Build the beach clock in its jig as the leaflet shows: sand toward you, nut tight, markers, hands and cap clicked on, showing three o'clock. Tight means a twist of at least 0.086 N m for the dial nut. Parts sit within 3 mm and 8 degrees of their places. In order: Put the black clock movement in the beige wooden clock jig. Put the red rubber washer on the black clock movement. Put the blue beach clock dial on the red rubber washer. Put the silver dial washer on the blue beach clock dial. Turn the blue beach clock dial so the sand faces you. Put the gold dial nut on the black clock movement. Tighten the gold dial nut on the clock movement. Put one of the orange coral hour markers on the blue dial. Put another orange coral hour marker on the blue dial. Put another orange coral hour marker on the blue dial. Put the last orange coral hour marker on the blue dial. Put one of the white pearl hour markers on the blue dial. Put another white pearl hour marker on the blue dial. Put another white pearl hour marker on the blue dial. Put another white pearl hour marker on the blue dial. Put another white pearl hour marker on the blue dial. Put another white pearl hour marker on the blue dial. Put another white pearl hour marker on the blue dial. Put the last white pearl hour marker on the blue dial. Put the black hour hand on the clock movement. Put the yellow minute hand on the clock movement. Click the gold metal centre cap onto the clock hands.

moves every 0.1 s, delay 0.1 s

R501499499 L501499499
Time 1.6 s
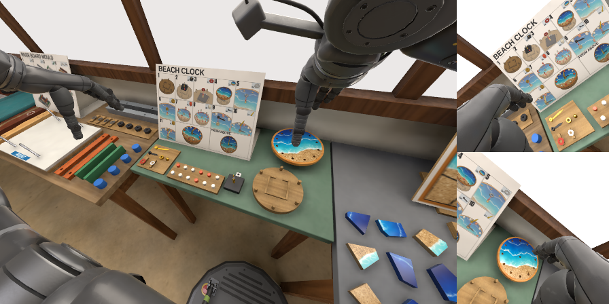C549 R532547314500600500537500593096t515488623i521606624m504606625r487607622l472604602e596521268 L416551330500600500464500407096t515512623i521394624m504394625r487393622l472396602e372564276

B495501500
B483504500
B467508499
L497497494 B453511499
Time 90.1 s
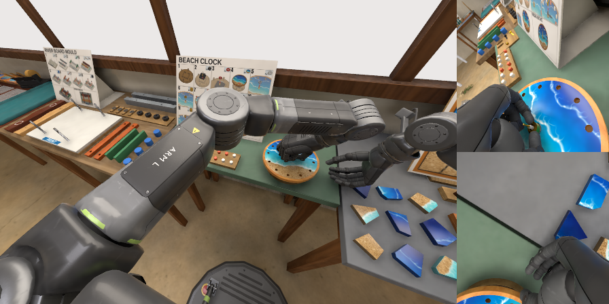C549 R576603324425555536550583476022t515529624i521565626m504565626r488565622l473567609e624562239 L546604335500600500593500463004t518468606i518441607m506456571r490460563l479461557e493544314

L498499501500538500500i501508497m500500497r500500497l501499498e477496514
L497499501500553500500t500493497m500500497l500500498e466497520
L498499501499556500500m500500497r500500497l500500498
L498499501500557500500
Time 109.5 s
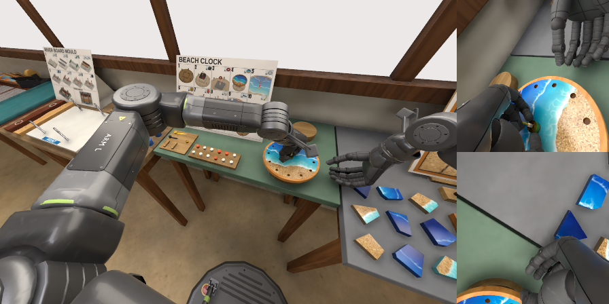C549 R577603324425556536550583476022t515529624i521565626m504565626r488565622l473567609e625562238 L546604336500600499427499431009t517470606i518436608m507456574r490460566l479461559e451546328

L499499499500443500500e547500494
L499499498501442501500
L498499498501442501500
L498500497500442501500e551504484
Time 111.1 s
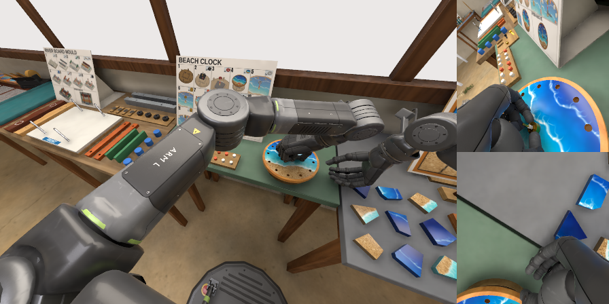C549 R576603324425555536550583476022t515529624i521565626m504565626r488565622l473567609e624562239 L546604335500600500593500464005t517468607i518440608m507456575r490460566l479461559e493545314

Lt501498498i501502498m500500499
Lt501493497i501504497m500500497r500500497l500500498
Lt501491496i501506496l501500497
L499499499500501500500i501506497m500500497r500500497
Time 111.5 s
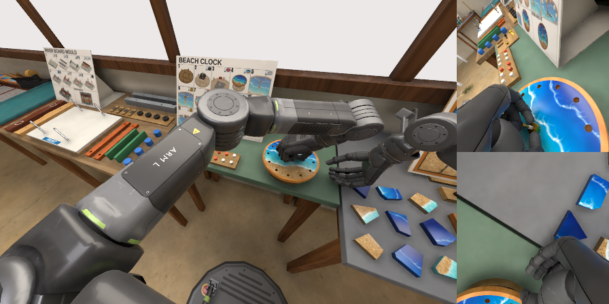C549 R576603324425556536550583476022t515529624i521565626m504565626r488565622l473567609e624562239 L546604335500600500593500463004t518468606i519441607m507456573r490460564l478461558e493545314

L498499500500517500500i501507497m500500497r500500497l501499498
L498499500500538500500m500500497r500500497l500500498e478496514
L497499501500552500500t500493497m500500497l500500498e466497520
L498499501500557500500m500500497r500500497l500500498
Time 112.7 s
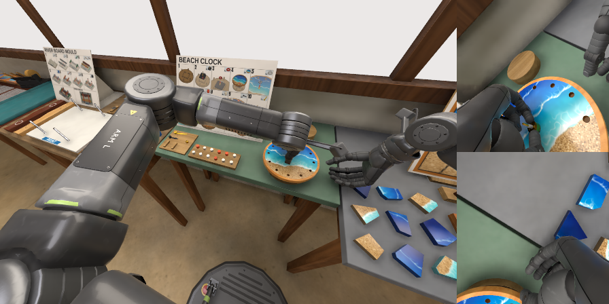C549 R577603324425556536550583476022t515529624i521565626m504565626r488565622l473567609e625562238 L546604336499600500435500424004t518467606i518440608m507455563r490459557l478459552e451541328

L500500499499545499500
L500500499499542499500
L500499498499540499500
L500499498499540500500
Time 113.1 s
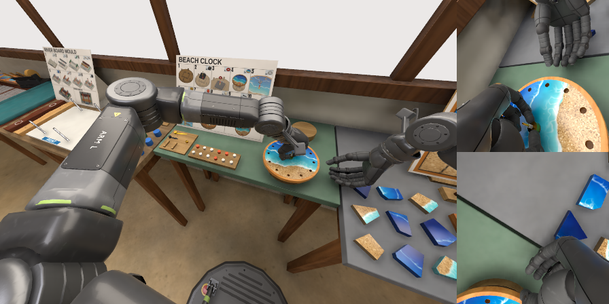C549 R577603324425556536550583476022t515529624i521565626m504565626r488565622l473567609e625562238 L546604336500600500403500475004t518467606i519440608m507455562r490457556l478458551e445544328

L500499498499540500500e509531500
L500500498500540500500
L499500498500544500500
L499500498500551500500
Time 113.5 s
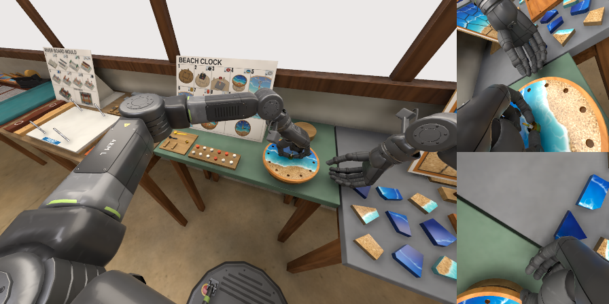C549 R577603324425556536550583476022t515529624i521565626m504565626r488565622l473567609e625562238 L547604336499600500404499529004t517467606i519440608m507455562r490457556l478458551e451555328

L499500498499556500500
L499500497499558500500
L499499497500544499500
L498499497500523500500
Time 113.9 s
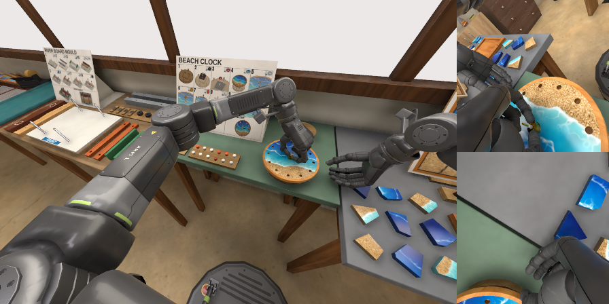C549 R577603324425556536550583476022t515529624i521565626m504565626r488565622l473567609e624562238 L547605335500600499450500586004t517467606i519440608m507455562r490457556l478458551e471558324

L498499498
hold
hold
Lt501496498i500506497
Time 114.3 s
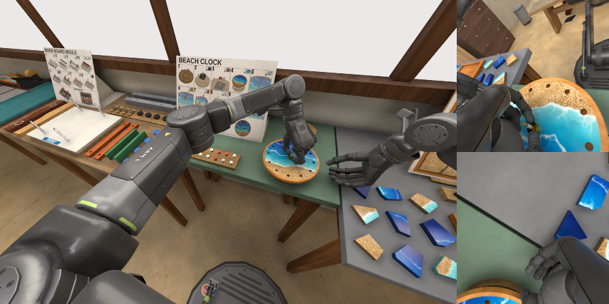C549 R576603324425556536550583476022t515529624i521565626m504565626r488565622l473567609e624562238 L547604335500600499460501592004t517467606i519441608m507455562r490457556l478458551e473557323

Lt500499499i500502499
Lt500501500i500499500
Lt500502500
Lt500502500i500498500
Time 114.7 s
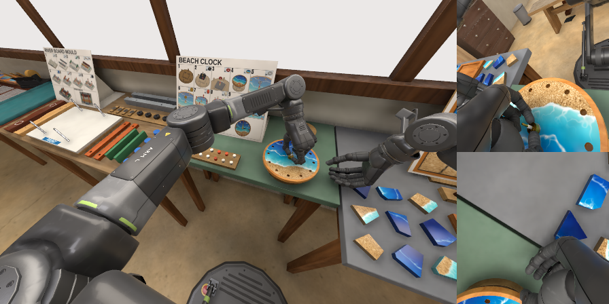C549 R576603324425556536550583476022t515529624i521565626m504565626r488565622l473567609e624562238 L547604335500600499460501592006t517468606i519440608m507455562r490457556l478458551e473557323

Lt500503500i500497500
hold
hold
hold
Lt501499500i500499500m500501505r500502504l500502503
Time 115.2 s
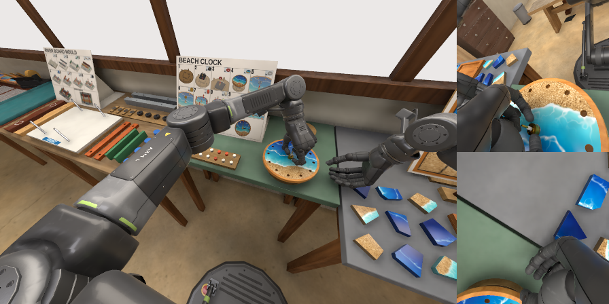C549 R577603324425556536550583476022t515529624i521565626m504565626r488565622l473567609e624562238 L547605335499600499460500592010t517471606i519437608m507455562r490457556l478458551e473557323

L499499500501495500500i499499500m500501506r500501504l500501504
L499499500501476500500m499499507r500502507l500501504e472502509
L498500501501456500500m499500506r500500504l500501502
L497499501500445499500m500501505r500500503l500500502e443499512
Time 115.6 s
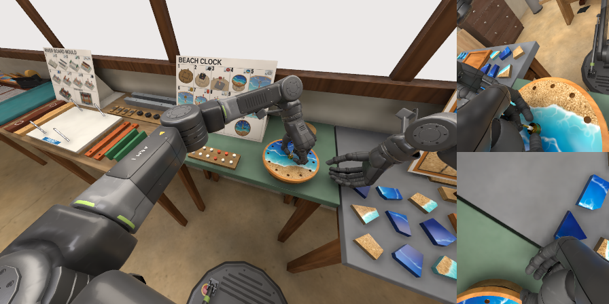C549 R576603324425556536550583476022t515529624i521565626m504565626r488565622l473567609e624562238 L546604335498600501435499576010t517470606i518436608m506455570r490459562l478459555e463557326

L498498500500444498500m500500502r500500502
L498498499500449498500m500500502l501500502e461481504
L499499499500454499500r500500502
L499498500500457499500r500500502
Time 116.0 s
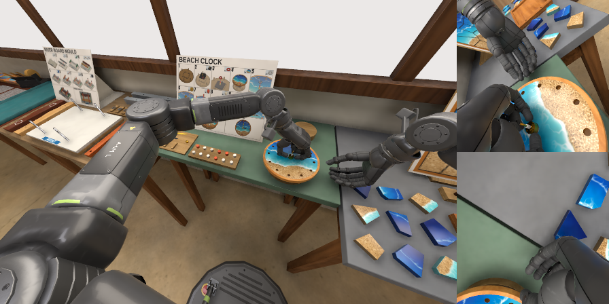C549 R577603324425556536550583476022t515529624i521565626m504565626r488565622l473567609e625562238 L547605336499600500401499516009t517470606i518436608m506456573r490459564l478460557e447552328

L499499499500459499500m500500501r500501501l500500501
L498498499500460499500r500501501l500500501e496499500
L498498499500468499500e500512500
L499499500500482499500l500501501
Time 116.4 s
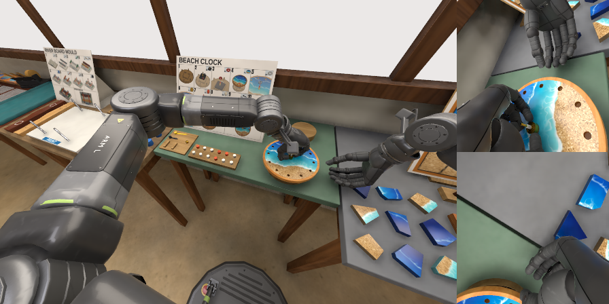C549 R577603324425556536550583476022t515529624i521565626m504565626r488565622l473567609e625562238 L546605335500600500407500464009t517470606i518436608m506456574r490460566l478460558e445550328

hold
hold
Lt500495500i500505500l501500501
hold
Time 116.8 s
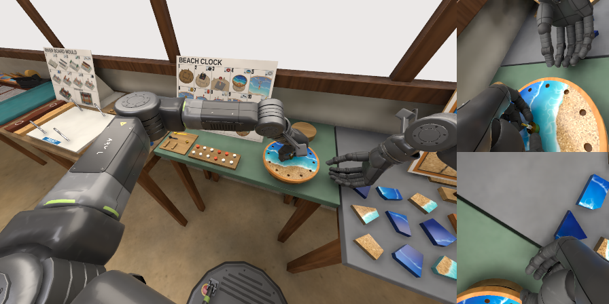C549 R577603324425556536550583476022t515529624i521565626m504565626r488565622l473567609e625562238 L546605336500600500409500459008t518469606i518436608m506456574r490460566l478461559e445550328

Li501505500
Lt500502500i500501500
L499499500t500499498i500503498r500500499l500500499
Lt501496497i501506496m500500497r500500497l500500497
Lt501493497i502508496
Lm500500497r500500497
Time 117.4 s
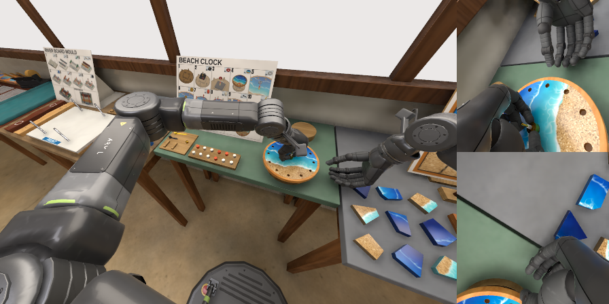C549 R577603324425556536550583476022t515529624i521565626m504565626r488565622l473567609e625562238 L546605336500600500409500460004t518467606i518440608m506456572r490460564l479460557e445550328

L499499499500509500500t500493497m500500497r500500497l501500498e499497500
L499499498500524500500i501508496m500500497l501499498
L499499499500537500500m500500497r500500497l501499498
L500499499500542500500m500500497r500500497l500500498
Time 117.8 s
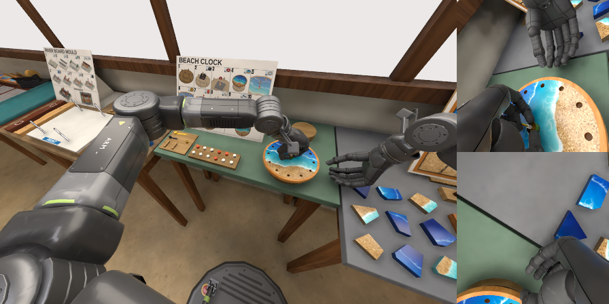C549 R577603324425556536550583476022t515529624i521565626m504565626r488565622l473567609e625562238 L546605336500600500401500486003t518467606i519440608m506456568r490460561l479460555e444551328

L500499499500544500500e515524499
L500499498500546500500m500500497r500499497l500500498e525531497
L500499498500550500500
L500499498500555500500
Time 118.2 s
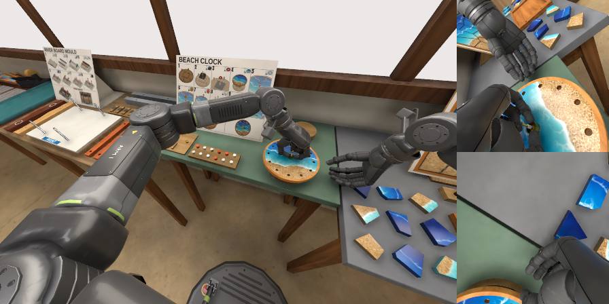C549 R577603324425556536550583476022t515529624i521565626m504565626r488565622l473567609e625562238 L547604335499600500412500547004t518467606i518440608m506456565r491459557l479460552e453560327

L500499498500557500500m500499498r499499499l500499499e558495490
L499499497500551500500
L499498498500532500500
Lt501493497r500498499l500499499
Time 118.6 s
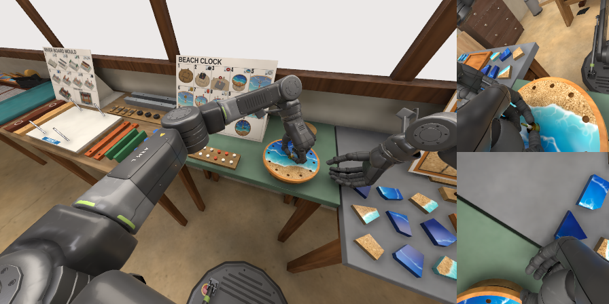C549 R576603324425555536550583476022t515529624i521565626m504565626r488565622l473567609e624562238 L547604335500600499458501591004t518467606i518440608m506455563r490459557l478459552e472559323

L498499498501502500500
hold
hold
R491501501 L499499499
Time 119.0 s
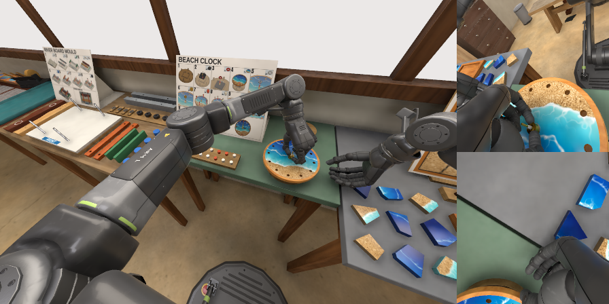C549 R576603324425556536550583476022t515529624i521565626m504565626r488565622l473567609e624562238 L547604335500600499460501592004t518467606i518441608m506455563r490457556l478458551e473558323

R483503504 Lt501488494i502512493r500500501l500500501
R479503506500500499500 Lt502482490i503517489
R481501506
R483499505 Lt503481490i504518489r500500499
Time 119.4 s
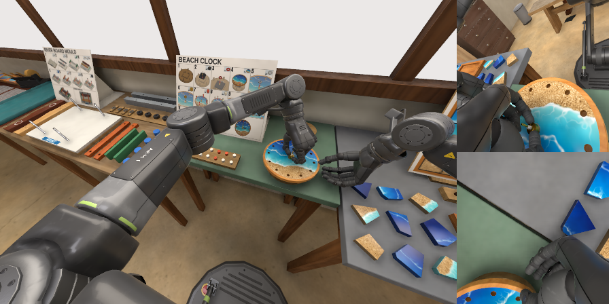C549 R570604326426556536551583476022t515529624i521565626m504565626r488565622l473567609e622563242 L547604335500600499460501592004t518467606i519441608m506455563r490457557l478458552e473558323

R484499505 Ll501500499
R490499503 Lt503481489
R495499501
hold
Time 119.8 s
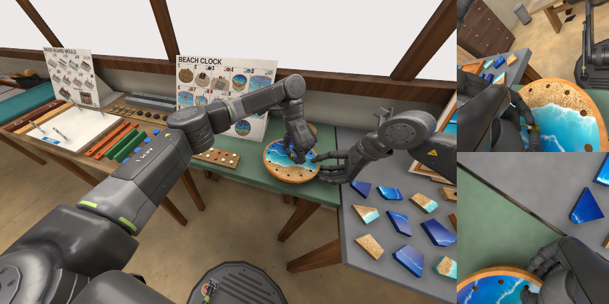C549 R566605327426556536551583476022t515529624i521565626m504565626r488565622l473567609e621563245 L547604334500600499460501592004t517467607i518441608m506455563r490457556l478458551e473558323

Rt500502501i500496500m500497500r500497500l500498500 Lt502485492i503514492
Rt500504501i500494500m500494500r500495500l500495500 Lt501495498i501505498
Rt500504500i500494500 Lt500501500i500499500
Rt500506500i500494500m500494500r500495500l500496500 Lt500502500
Rt500501499i500499499m500494499r500500499l500496500 Lt500502500i500497500
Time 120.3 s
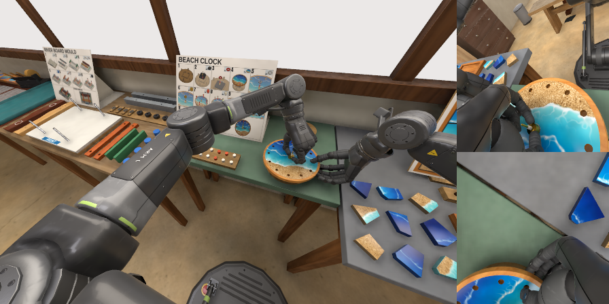C549 R566605327426556536551583476015t515531625i521560626m504560626r488562622l473562609e621563245 L547604334500600499460501592005t518468607i518441609m506455563r490457556l478458551e473558323

Rt501507498i499495498m500498499r500498499l500494500 Lt500503500i500497500
Rt502521493i499489496m500496497r500497499l500494500 Lt500503500i500497500
Rt504532487i499484494m501493496r500497499 Lt500503500
Rt504534485i499482493m501491496r500495499 Lt500500499i499498500m500501503r500501502l500501502
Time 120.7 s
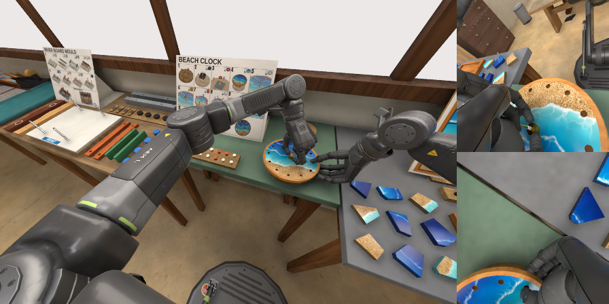C549 R566605327425556536550583476011t515533624i521559625m504559625r487561622l473556609e621563245 L547604334500600500460500592010t518472607i518437609m506455563r490457556l478458551e473558323

Ri499481492m501490495r501494498 Li499498499m500501507r500501504l500501503
Rt503528487i498480492m500489495 Lt500498499i500499499m500502507r500503505l501502506
Rt502528487r501493497 Lt500499500m500500506r500501506l500501504
Lm500500505l500500503
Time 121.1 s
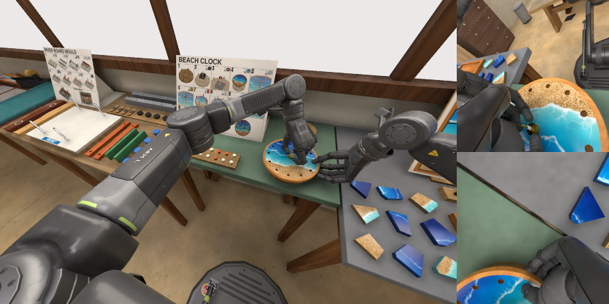C549 R566604327425555537550583476007t516536623i521558626m504559626r488561622l473555609e621563245 L547604335500600500460500592010t518471606i518436608m506457570r490460560l479460555e473558323

Lr500500504l500500502
hold
Lr500500502
L499499500500488500500l500500501
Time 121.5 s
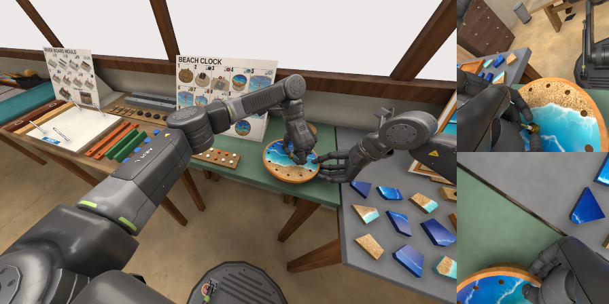C549 R566604327425555537550583476007t515536623i520558626m503558626r487561622l473555609e621563245 L547604335500600500460500592010t518471606i518436608m506457574r490460565l479460558e473558323

L499499500500468500500e463504509
L498499501500451500500l500501501
L497499500500444500500
L498499499500454499500e459496506
